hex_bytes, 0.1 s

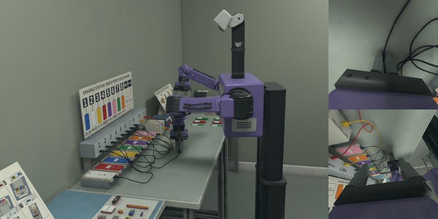R 85 451 2031, -17 82 -54, 96 0 -29, 84. L 55 678 1744, 0 100 0, -97 0 22, 11. Base. Camera 691, -1 24 97, 100 5 0

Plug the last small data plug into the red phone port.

8008008008008008001B680180E763800800800FFF800800800
